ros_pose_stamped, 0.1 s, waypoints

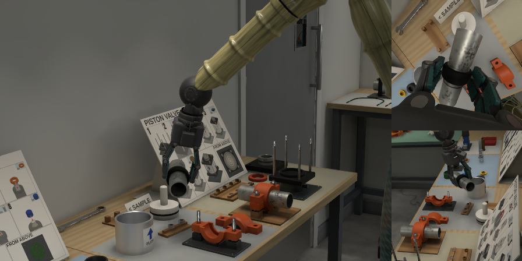R 739 -232 174, 23 0 -97, -90 -37 -21, 63. Camera 169 1319 683, 31 -92 -23, -95 -31 -2
pose: {position: {x: 0.7391, y: -0.2316, z: 0.1739}, orientation: {x: -0.822, y: 0.557, z: -0.096, w: 0.065}}
gripper: {position: 0.0625}

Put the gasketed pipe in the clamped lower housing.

pose: {position: {x: 0.6558, y: -0.1916, z: 0.1758}, orientation: {x: -0.681, y: 0.732, z: -0.020, w: 0.023}}
gripper: {position: 0.0526}
